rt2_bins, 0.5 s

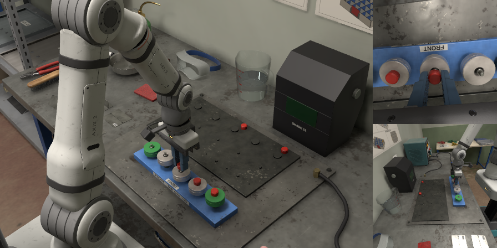R 408 66 986, 0 0 -100, 11 99 0, 18. Base. Camera -208 -612 1823, 55 57 -61, 69 -72 -5

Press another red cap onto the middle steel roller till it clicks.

0 128 129 117 128 128 128 255 128 128 128
